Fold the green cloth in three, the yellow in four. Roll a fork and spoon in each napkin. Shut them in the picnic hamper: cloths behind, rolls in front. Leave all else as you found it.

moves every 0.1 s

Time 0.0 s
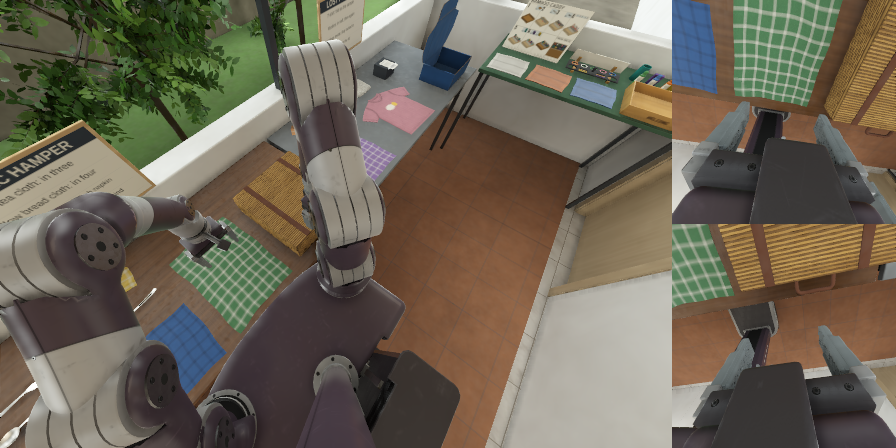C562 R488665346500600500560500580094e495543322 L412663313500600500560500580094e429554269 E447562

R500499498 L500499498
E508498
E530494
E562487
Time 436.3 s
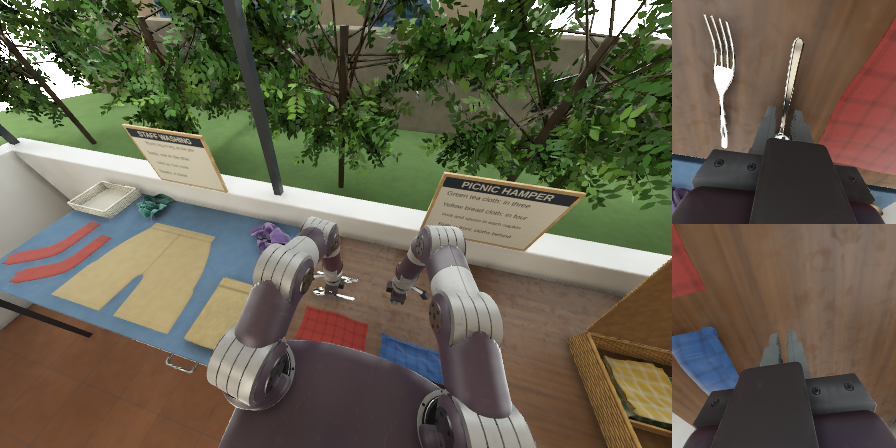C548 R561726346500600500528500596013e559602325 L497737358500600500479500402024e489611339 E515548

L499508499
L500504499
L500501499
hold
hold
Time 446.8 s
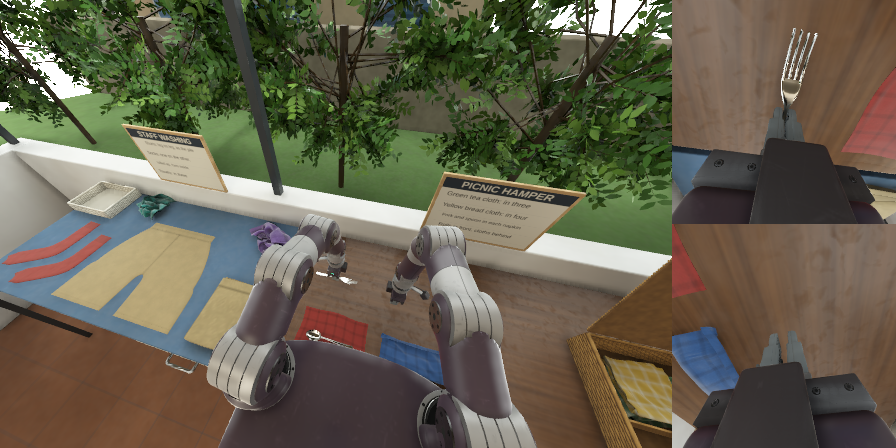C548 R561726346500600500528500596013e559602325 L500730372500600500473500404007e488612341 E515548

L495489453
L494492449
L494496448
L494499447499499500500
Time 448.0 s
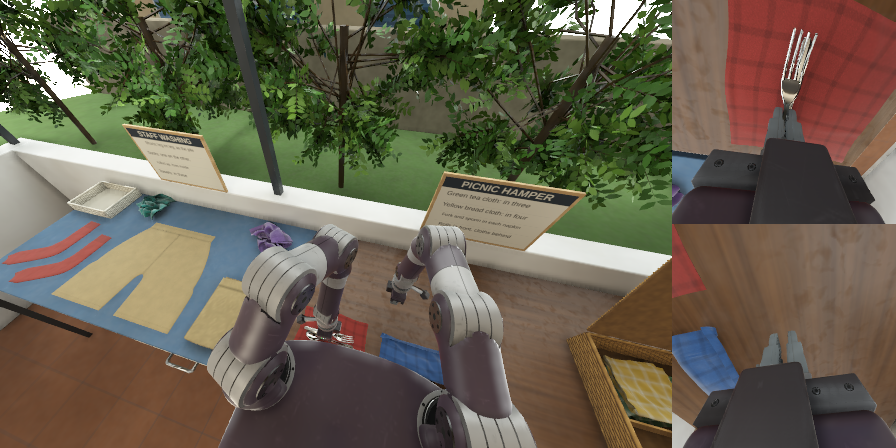C548 R561725346500600500528500596013e559602325 L492728313499600500476500403007e499601323 E515548

L496509476
L497511482
L498510487
L499507492
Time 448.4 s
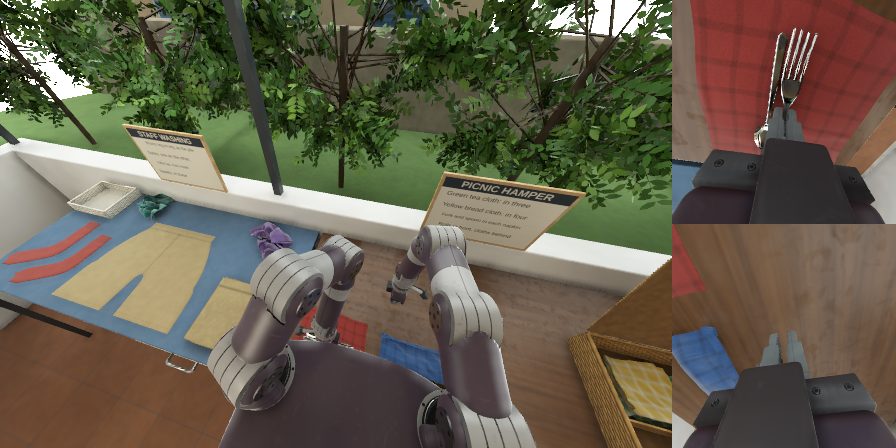C548 R561725346500600500528500596013e559602325 L491732306499600500476500403007e503607319 E515548

L500505495
hold
hold
hold
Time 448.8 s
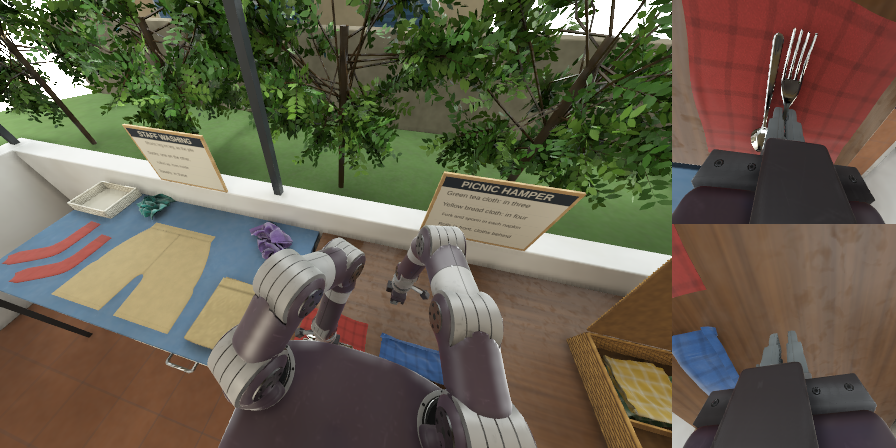C548 R561725346500600500528500596013e559602325 L491733306500600500475500403007e503608319 E515548

L499504499
L499508498
L499509498
L499507498
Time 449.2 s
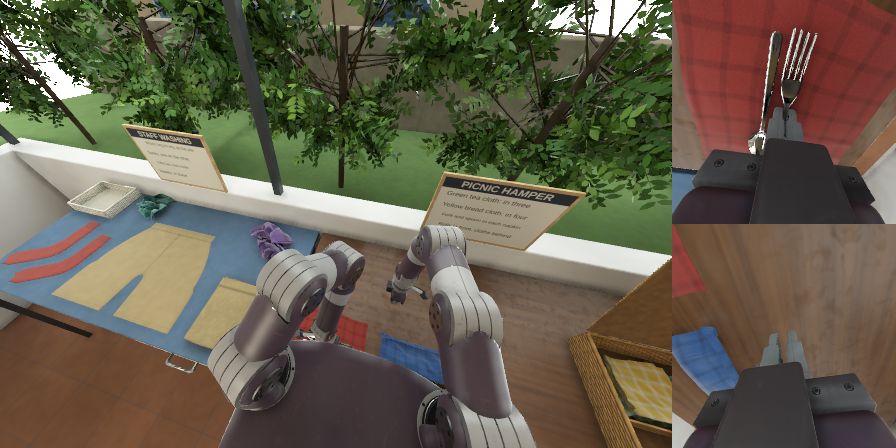C548 R561725346500600500528500596013e559602325 L491737305500600500475500403007e503611319 E515548

L500505499
L500503499500499500507
hold
L500500499
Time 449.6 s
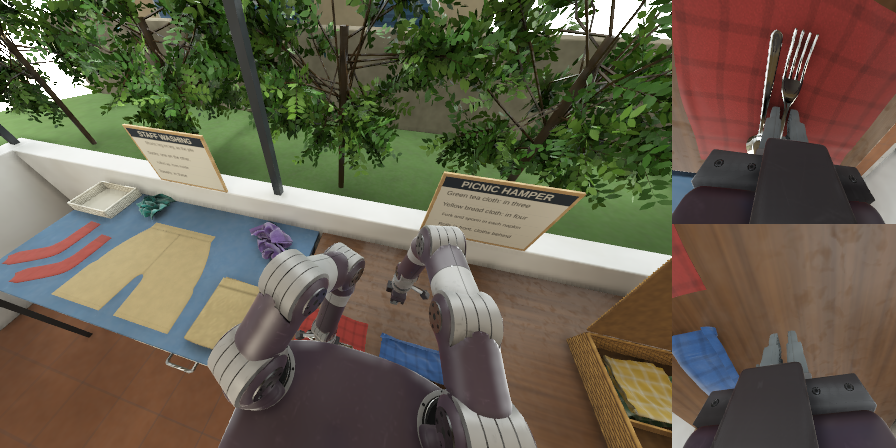C548 R561725346500600500528500596013e559602325 L491738305499600500476500403014e503613319 E515548

hold
L500500499500500499504
hold
hold
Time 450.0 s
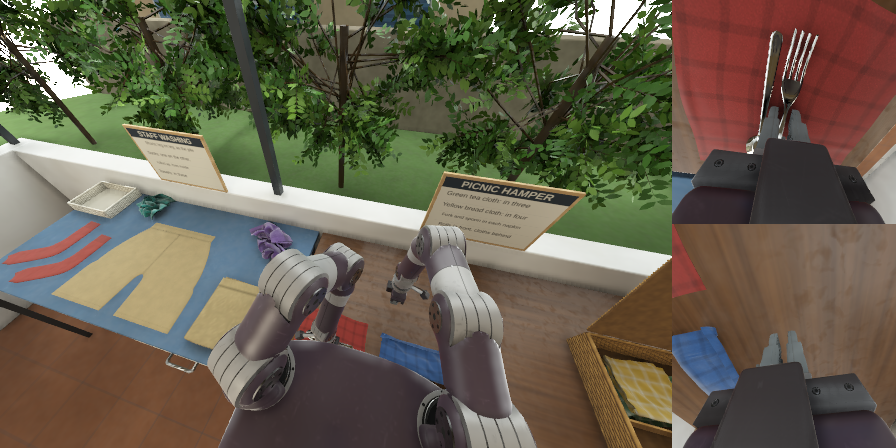C548 R561725346500600500528500596013e559602325 L491738305500600500476500403018e503613319 E515548

L499499500
hold
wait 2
L500498499
R499499499 L500495499
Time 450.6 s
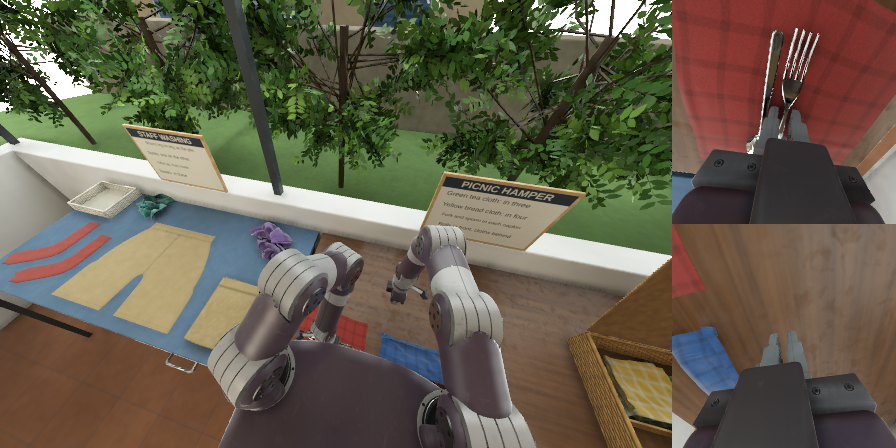C548 R561725346500600500528500596013e559602325 L491738305500600500476500403018e503613319 E515548

R498499499 L499492499
R495498498500500500504 L499488500
R491498498 L497483504
R486499499500500500507 L495479511500501500506
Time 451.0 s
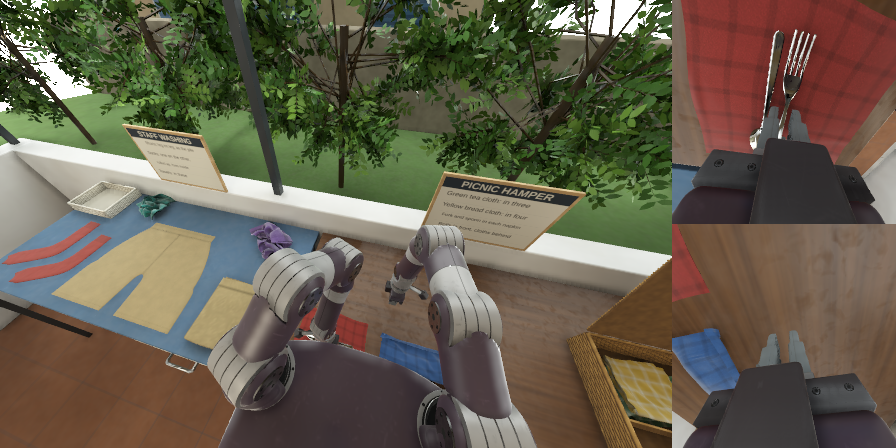C548 R559725346500600500528500596017e557602325 L490733306500600500476500403018e502608320 E515548

R478499500 L489481527
R471499500 L484485543501501501500
R467500500 L481491553501501501500
R466500500 L482495554500502501500
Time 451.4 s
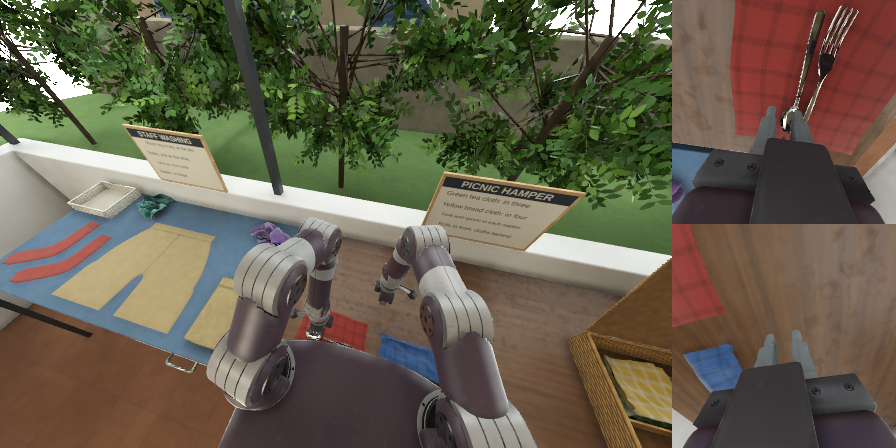C548 R548725346501600500528500596024e549602325 L485727322500600500475500403024e489600329 E515548

R469500499 L485498549500502500500
R474499498500500501504 L489498541501502500505
R481499498 L492499530
R488499499 L495499520501501501500
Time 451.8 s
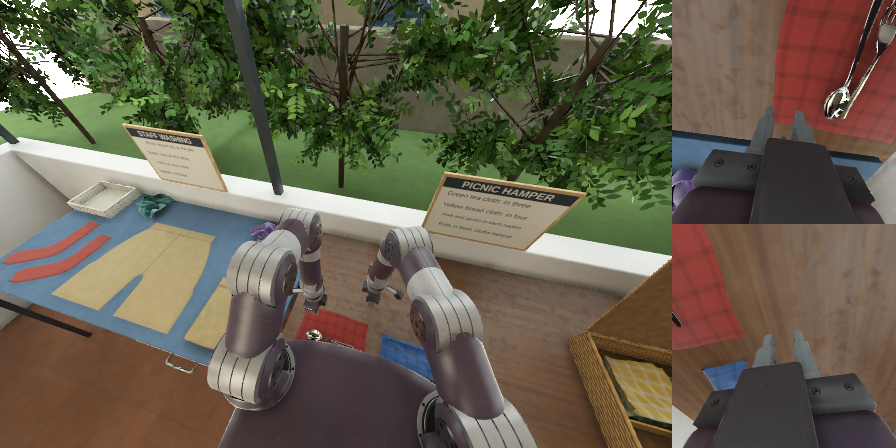C548 R537725346500600500528500596028e540602324 L480727339501600500472500404029e479599335 E515548

R494500499 L498499511
hold
hold
hold
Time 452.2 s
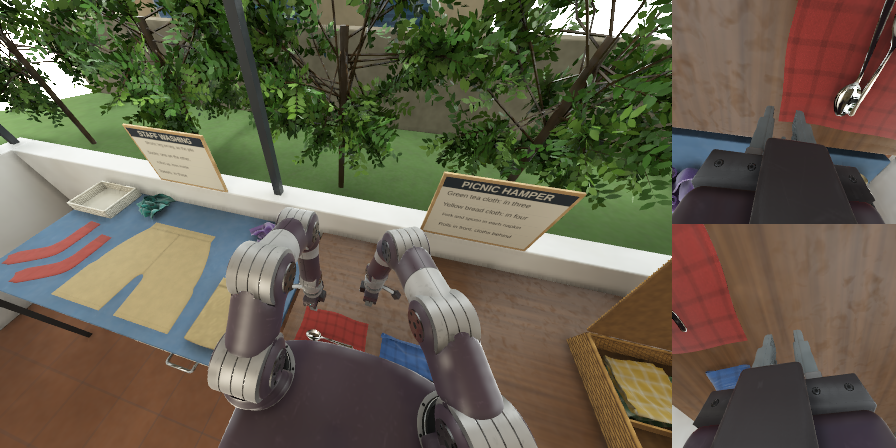C548 R535725346500600500528500596028e539603324 L479727342500600500472500404029e478599336 E515548

hold
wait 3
R501499499 L501499498
hold
L501499499
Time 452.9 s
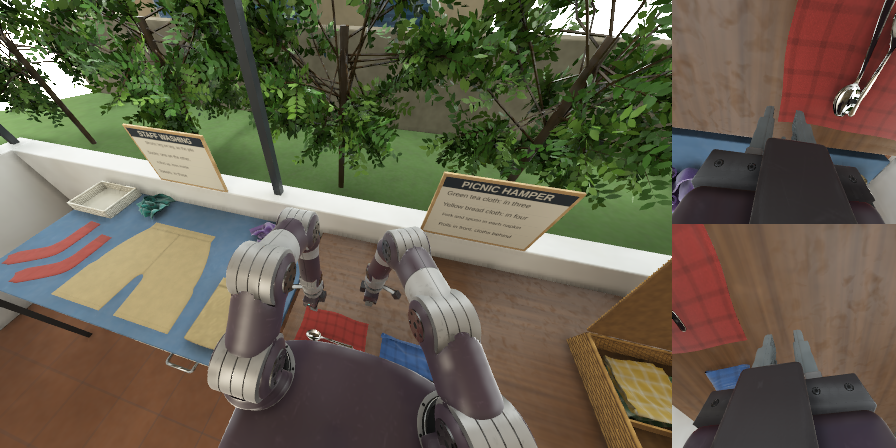C548 R535725346500600500528500596028e539603324 L479727342500600500472500404029e478599335 E515548

hold
hold
B499500500
B490500500
B475501500
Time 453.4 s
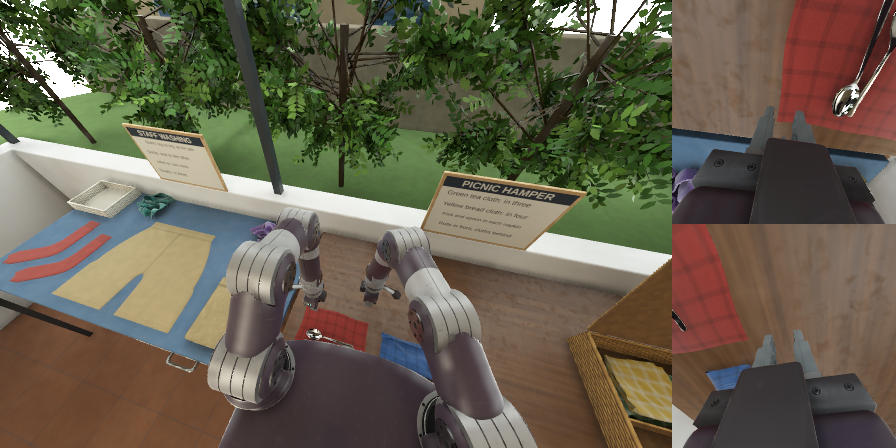C548 R535726345500600499528501596028e539603323 L479727340500600500472500404029e478599334 E515548

B461502500
B454502501
B455502501
B465502500
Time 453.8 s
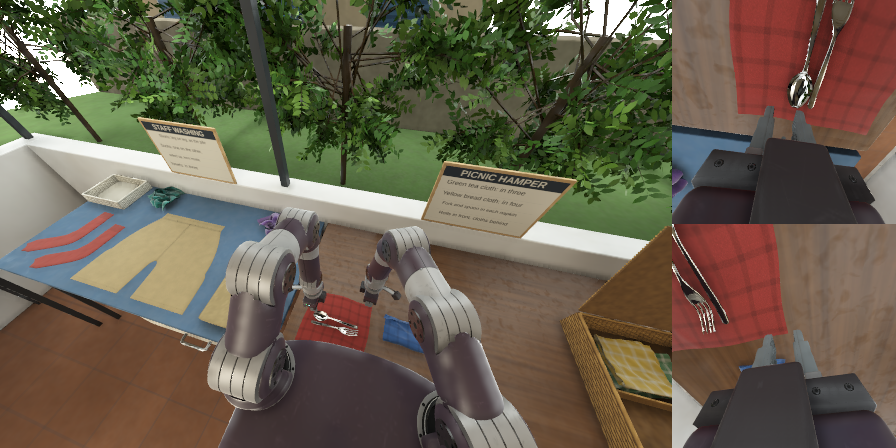C548 R536725347500600501528499596028e540602328 L480726342500600501472501404029e480599340 E515548

B482501500
hold
hold
hold
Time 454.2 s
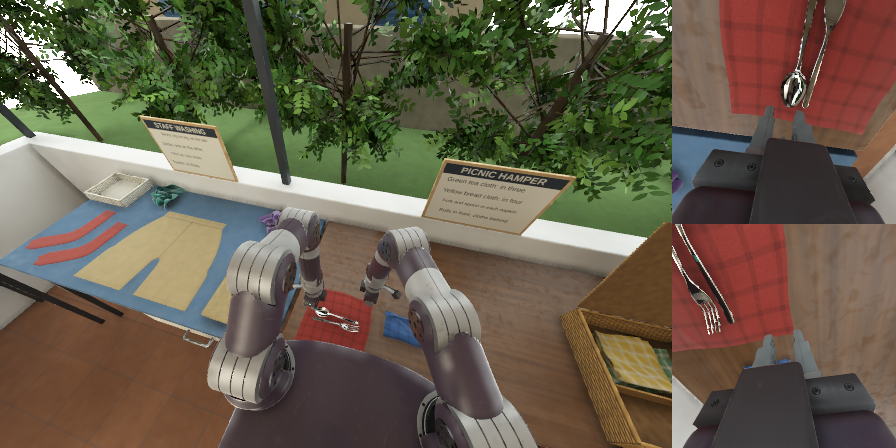C548 R535726346500600500528500596028e539603323 L479727341500600500472500404029e478599334 E515548

hold
hold
hold
hold
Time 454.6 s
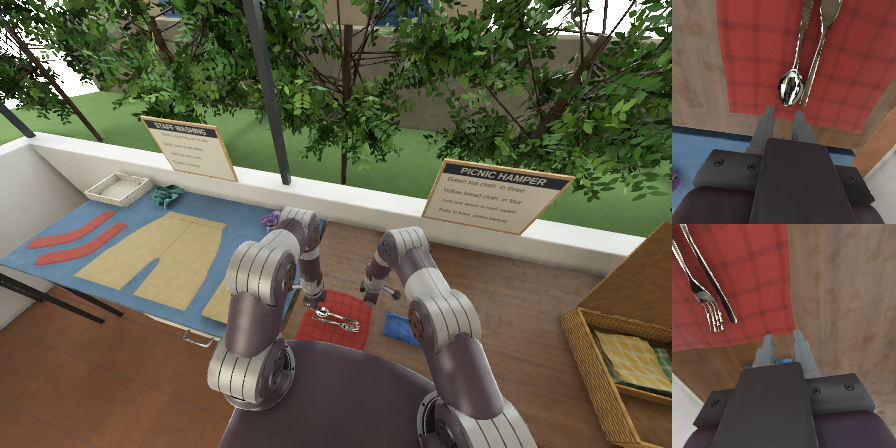C548 R535725347500600500528500596028e539603325 L479726342500600500472500404029e479599336 E515548

hold
hold
hold
R500499498 L499499506
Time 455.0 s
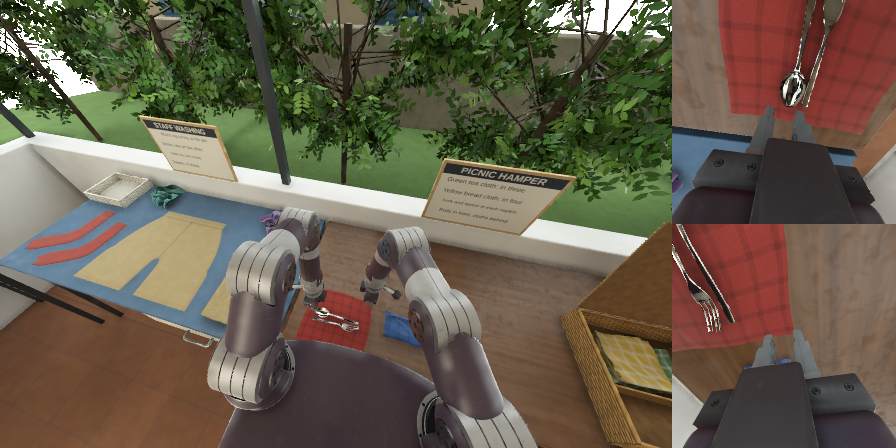C548 R535725346500600500528500596028e539603324 L479727342500600500472500404029e478599335 E515548

R500500498 L499499517
R500502498 L499501529
R499505499500501500500 L499503538
R498508499 L500507537
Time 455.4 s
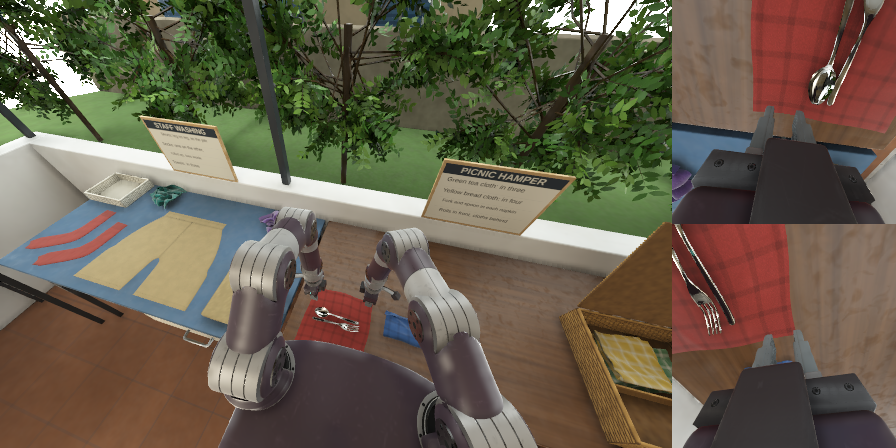C548 R535727346500600500529500596028e539604324 L479728355500600500472500404029e476601338 E515548

R498510500 L501510530
R499509499 L502510518
R499506499 L502507509
L502503503
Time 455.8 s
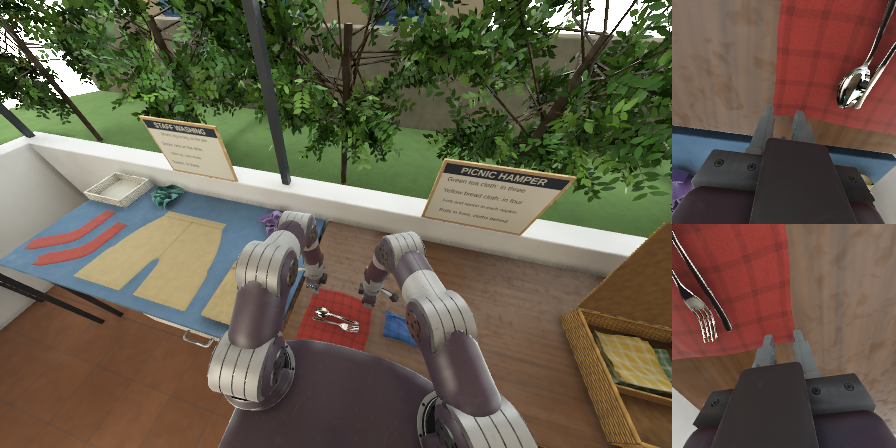C548 R534731346500600500529500596028e538608324 L479732362500600500472500404029e476607341 E515548

hold
hold
hold
R501503499 L500502499
R500507498 L500506498
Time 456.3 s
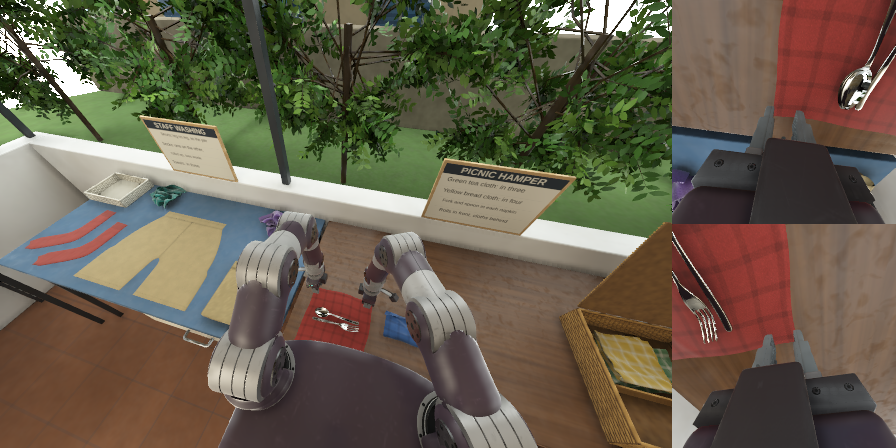C548 R534731346500600500529500596028e538608324 L479732362500600500472500404029e476608341 E515548

R500511498 L500511498
R500513498 L500513498
R500513497 L500513498
R500510498 L500510499
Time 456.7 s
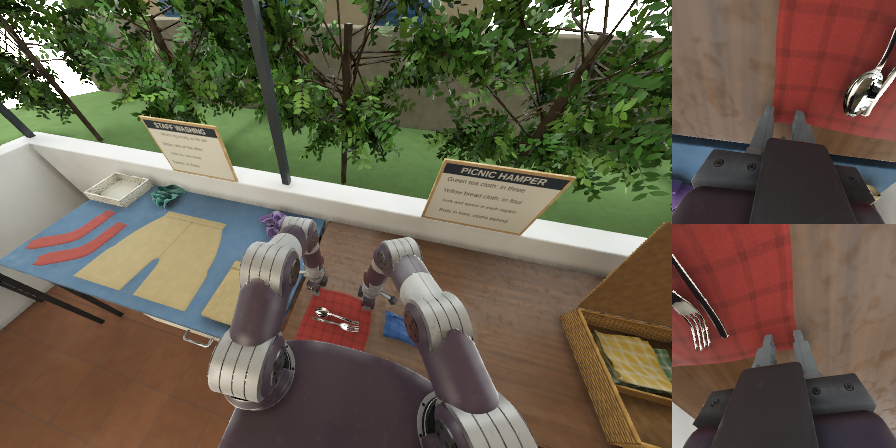C548 R534737346500600500529500596028e538614324 L479738362500600500472500404029e476613341 E515548

R501506499 L500506499
L501502499
R501501499
hold
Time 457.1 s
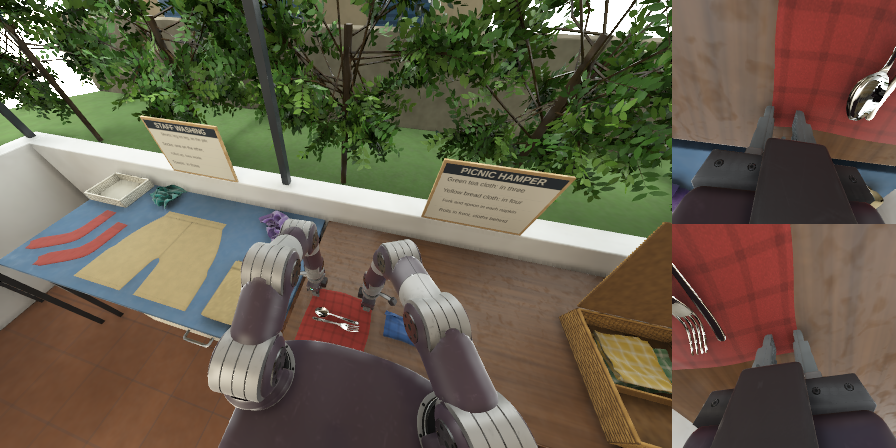C548 R534738346500600500529500596028e538615325 L479740362500600500472500404029e476615342 E515548

hold
R500501499500500500496 L500501499500500500495
hold
hold
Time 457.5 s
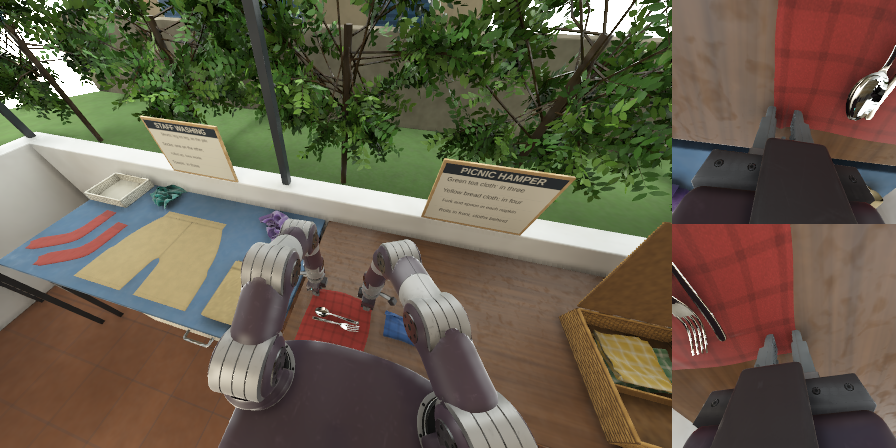C548 R534738346500600500529500596024e538615325 L479740362500600500472500404024e476615342 E515548

hold
R501501498500500500496 L500501499500500500496
hold
hold
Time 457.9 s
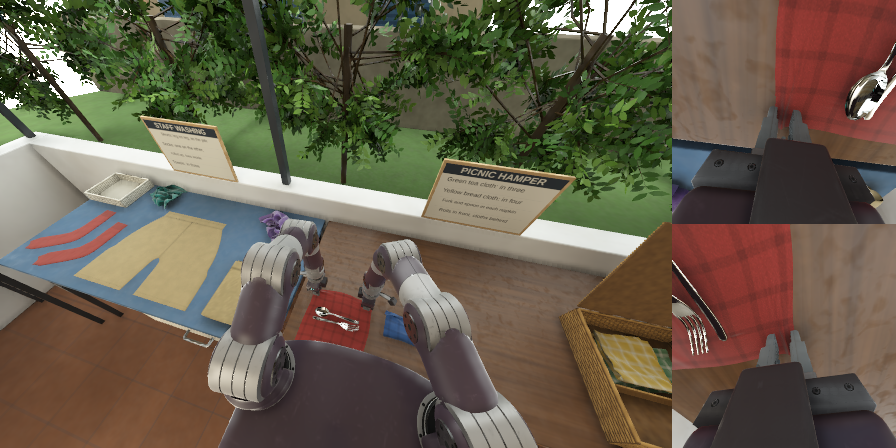C548 R534738346500600500529500596020e538615325 L479740362500600500472500404020e476615342 E515548

hold
R500501499500500500496 L501501499500500500496
hold
hold
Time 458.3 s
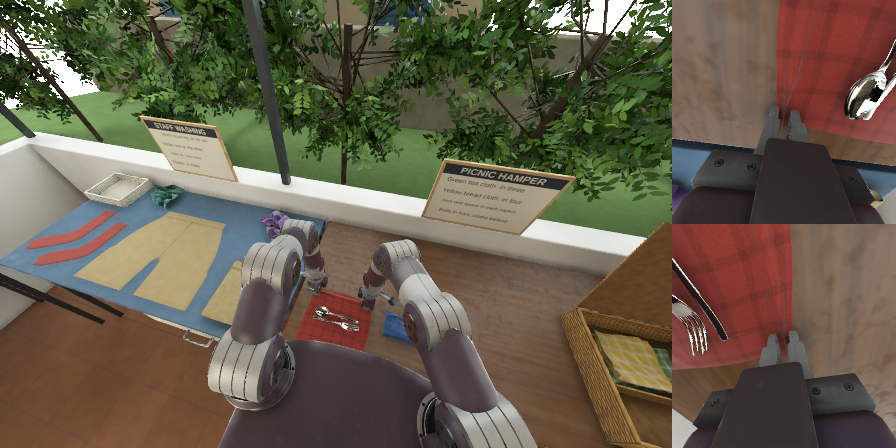C548 R534738346500600500528500596016e538615325 L479740362500600500472500404016e476615342 E515548

hold
R500501499500500500496 L500501499500501500496
hold
hold
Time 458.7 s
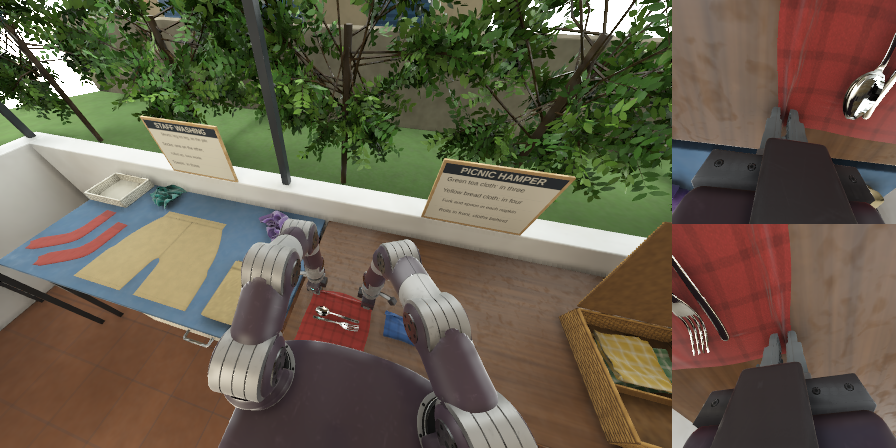C548 R534738346500600500528500596012e538615325 L479740363500600500471500404012e476615342 E515548

hold
R501501498500500500494 L500501499500500500494
R501501498500500500494 L500501499500500500494
R500501498500500500495 L500500498500500500495
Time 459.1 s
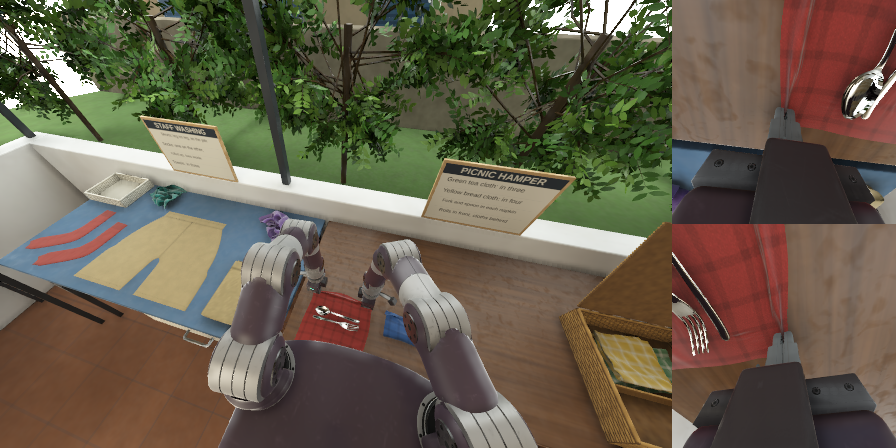C548 R534738346500600500528500596003e538615325 L479739362500600500471500404002e476615342 E515548

hold
hold
hold
hold
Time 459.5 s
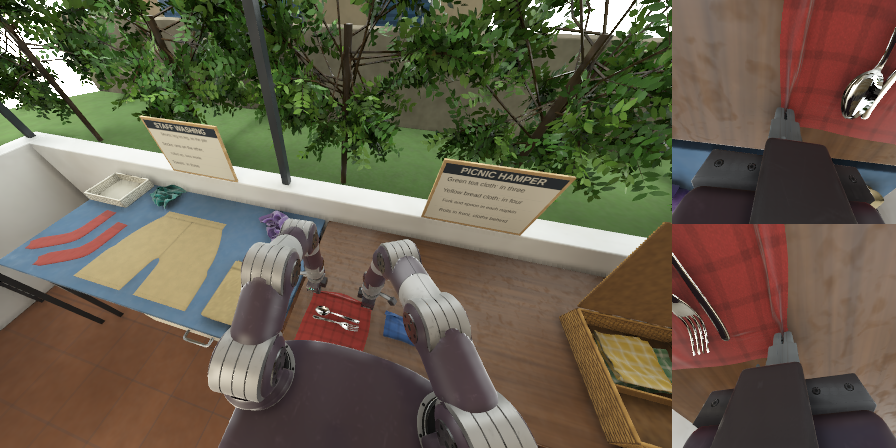C548 R534738346500600500528500596002e538615324 L479739362500600500471500404002e476615342 E515548

hold
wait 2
R501499498501500501500 L500499499501500500500
R501497497502500501500 L500497498502500500500
R501494496504500501500 L500494498504500499500
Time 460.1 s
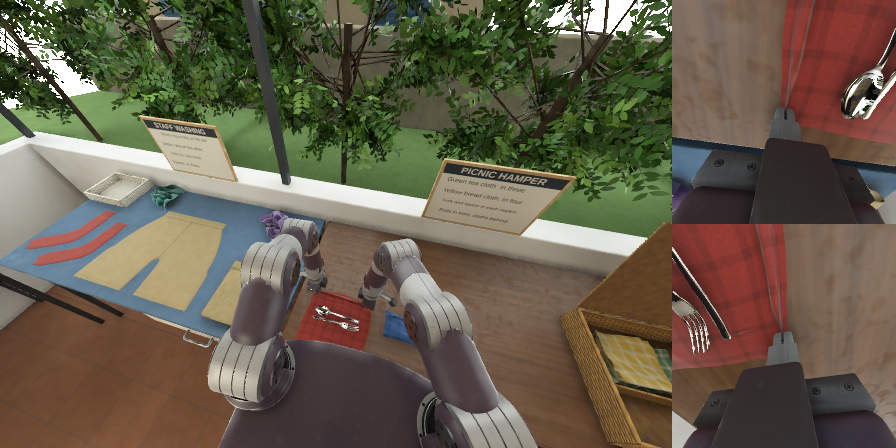C548 R534738345499600502528498596002e538614324 L479739362500600502471502404002e476614341 E515548

R500491496506500501500 L499490497506500499500
R500488494508500501500 L499487496509500498500
R500486493511500502500 L499486494512500498500
R499485492514500503500e499486491 L498486493514500497500
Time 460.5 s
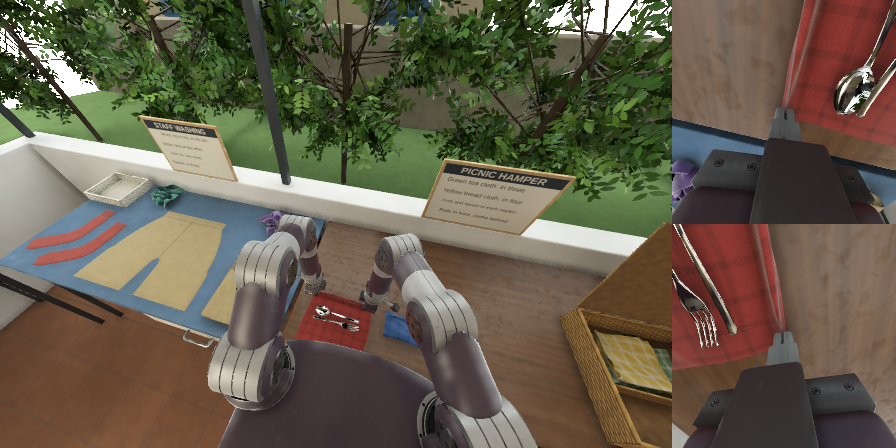C548 R534733343496599516529486595002e538609323 L479734360503599516472516406002e475609339 E515548

R498486491515500503500 L497487491515500497500
R498487489514500503500 L497487488514500497500
R498489487513500503500 L497489486512500498500
R498490486511500503500 L497491487511500498500
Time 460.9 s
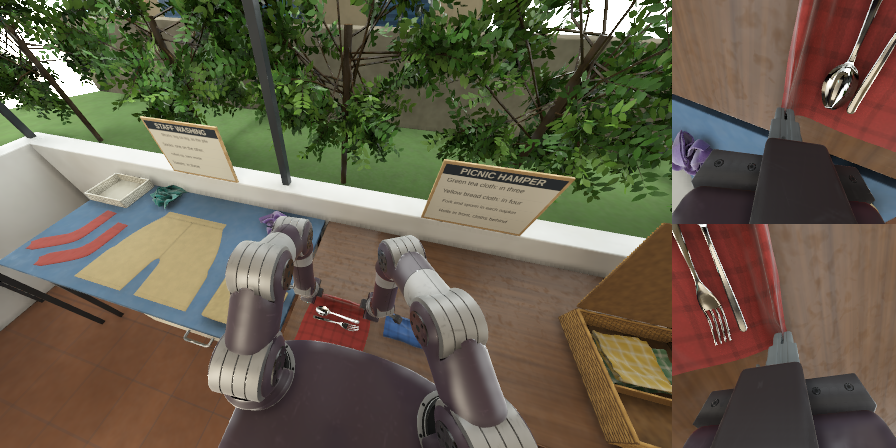C548 R532728339492594534530469590002e537606320 L477730356507594534472535410002e474606336 E515548

R498493485510500503500 L496493486511500498500
R497496484510500503500 L495495484511499499500
R497498484510500503500 L495498484510499499500
R497499484509500503500 L496500484510500499500
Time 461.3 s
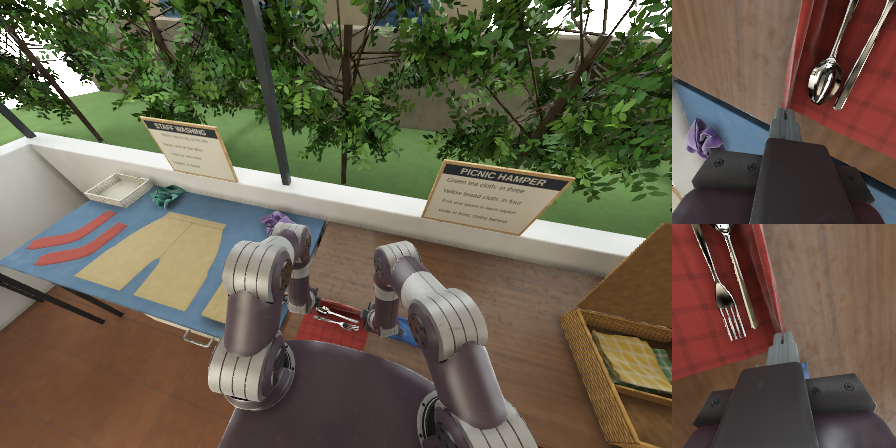C548 R531727333487587547531458585002e535609318 L476728350508588548474548416002e473608332 E515548

R497501483508499503500 L496502484509500499500e498519502
R497503483508499503500 L495503484508500499500
R497505483507500504500 L495504485508500499500
R497506484505500503500 L495506485507499500500
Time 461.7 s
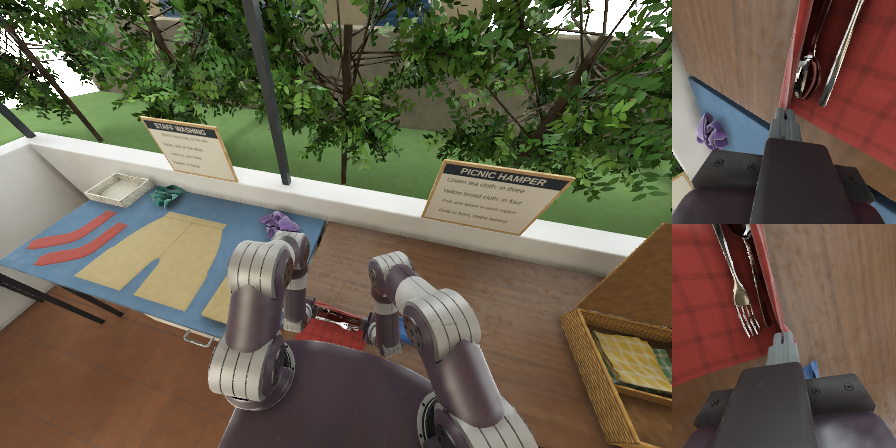C548 R529728327483581556533452581002e532616315 L474729343510581557474558423002e472615332 E515548

R497508483503499503500 L495508485505499500500
R497509484502499502500 L495509486
R497510485502500502500 L496509487502500501500
R498509488501500502500 L496509489
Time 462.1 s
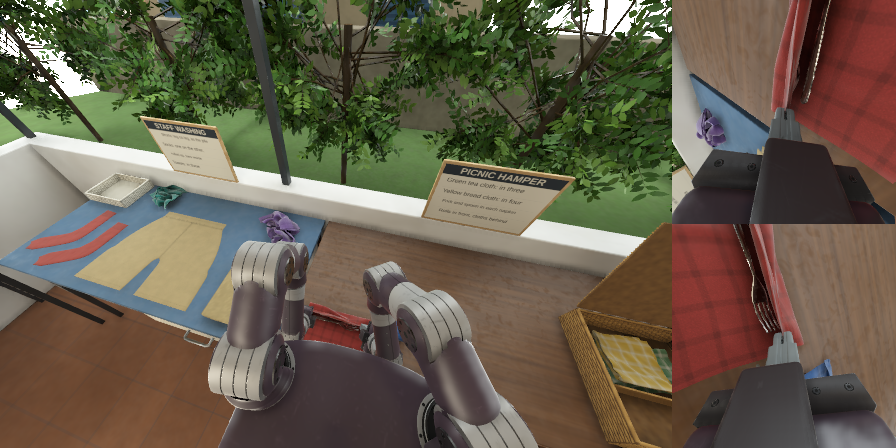C548 R527732321479579558534450580002e530623313 L472733338510579561474561425002e471623330 E515548

R499507489 L497507491
R500505492 L498505493
R500504494499500500500 L498504495
hold
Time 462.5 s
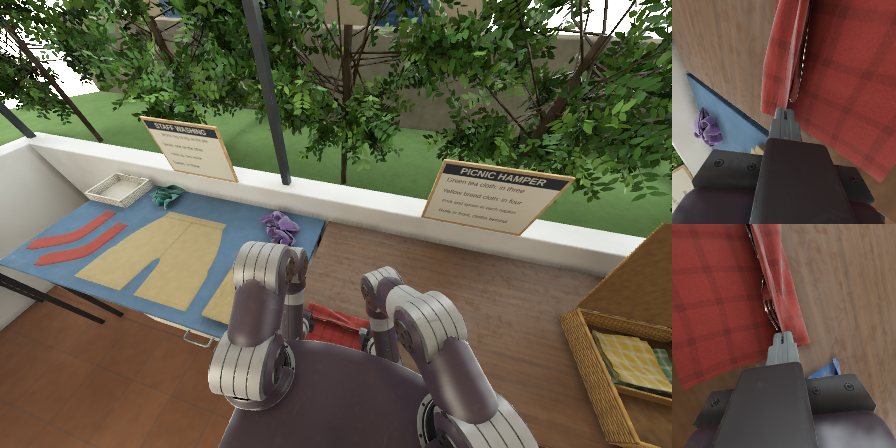C548 R526733319478579558534451580002e528626311 L471735336510579561474561425002e470626329 E515548

hold
hold
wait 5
R501501496500500500500 L499501498
R501501494 L498501496
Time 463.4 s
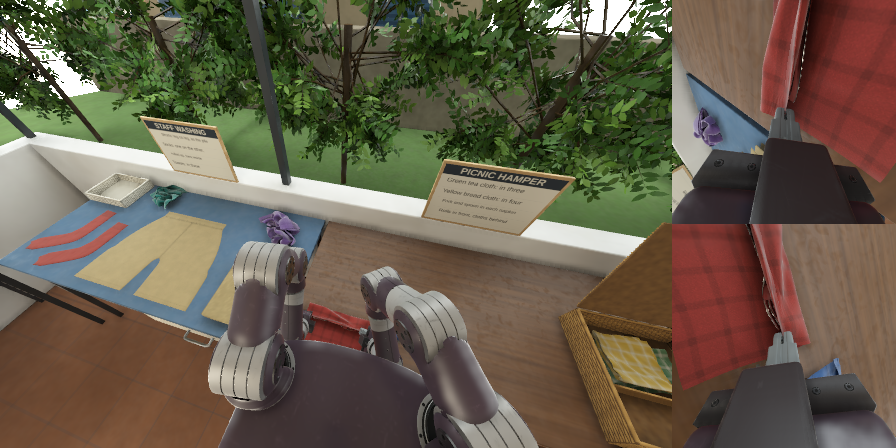C548 R526734318478579558534451580002e528626311 L471735335510579561474561425002e470627328 E515548

R500502491499500501500 L497502493500499501500
R499503489498500501500 L497502491
R499503489 L497502492499499501500
R499502491498500500500 L497502494
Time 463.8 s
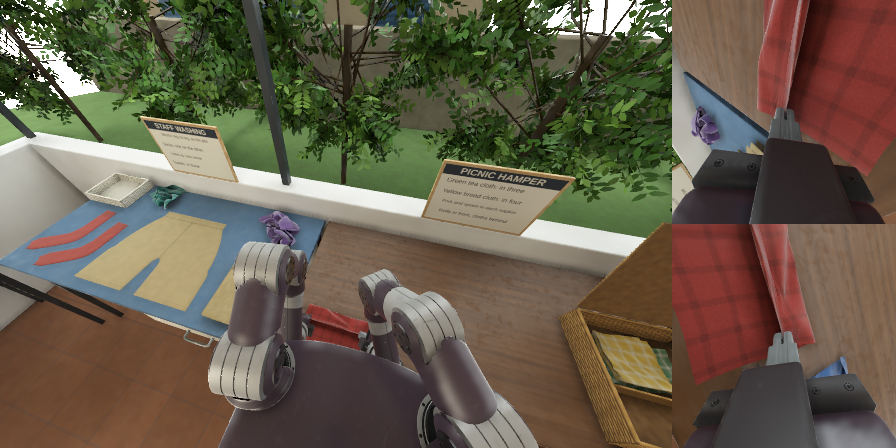C548 R525734315476579557535452581002e526628310 L470736332509579560474560424002e469628328 E515548

hold
hold
hold
hold
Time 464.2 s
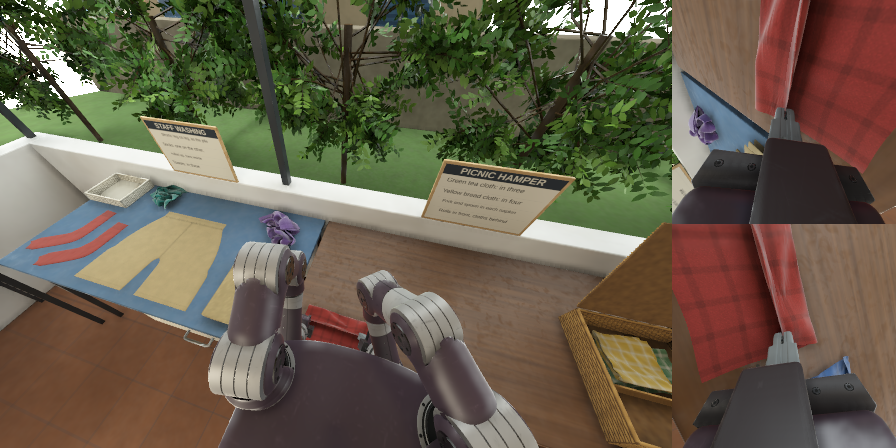C548 R525735314476579556535453581002e526628310 L470736331509580560474560424002e469628327 E515548

R503500498500500499510 L500500500500500501510
hold
R502500499 L500499499
R502498499499500500505 L500498498499500500505
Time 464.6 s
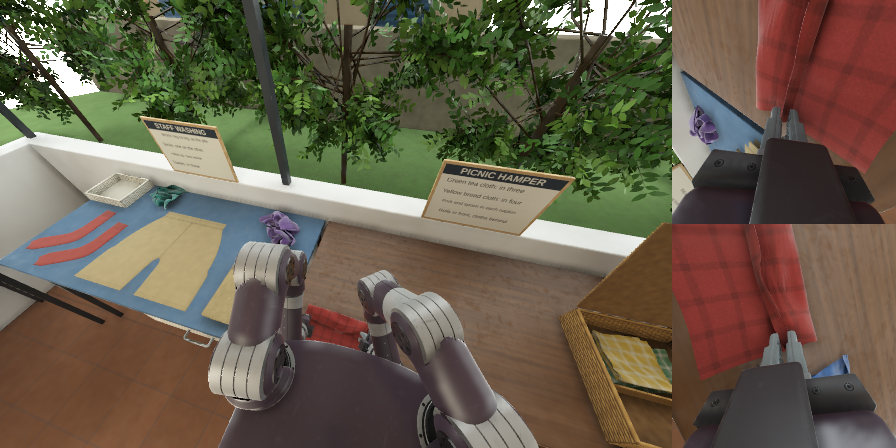C548 R525735314477580556534453581017e526628310 L470736331508580560474559424017e469628328 E515548

R500494497497500499500 L499494496497500500500
R499491494494500498504 L498490494495500501504
R497489492491500497500 L497488490490500502500
R497489490487500496504 L497488489486500503504
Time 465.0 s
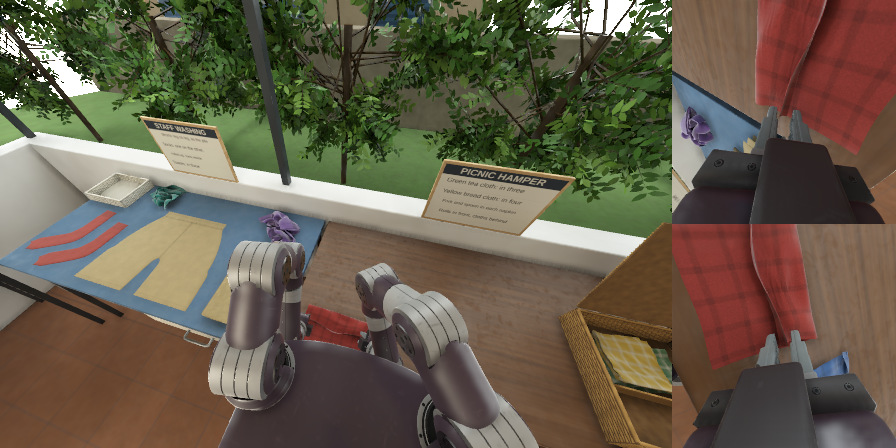C548 R525731311480586547533461586025e525621311 L469732329507586551473550418025e468622329 E515548

R497490489484500494500 L497490489483500503500
R496492488482500494500 L497492487481500503500
R495495484481500493500 L496495484480500503500
R494497481481500493503 L495497481481500503503
